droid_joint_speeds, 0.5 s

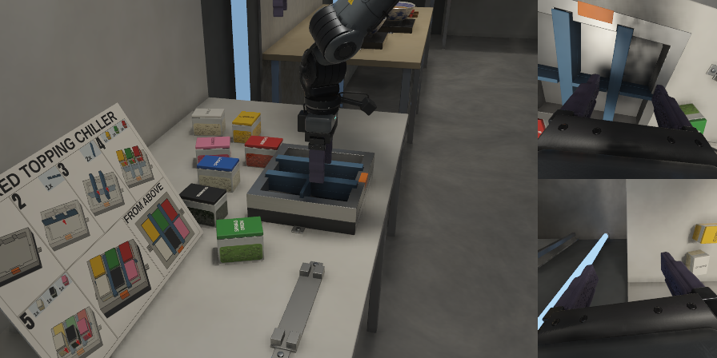R joints -29 6 -11 133 -1 -103 14, 255 -194 296, 0 0 -100, 0 100 0, 94. L joints -50 48 2 97 -36 -31 52, 97 470 106, 0 0 -100, 13 99 0, 79. Torso joints 770. Base. Camera 58 1447 594, 13 -87 -47, -99 -14 -2

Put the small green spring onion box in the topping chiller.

[0.00, 0.00, 0.00, 0.00, 0.00, 0.00, 0.00, 0.00, 0.49, 0.09, 0.10, -0.51, -0.42, 0.17, 0.26, 0.16, 0.000, 0.000, 0.000, 0.000]
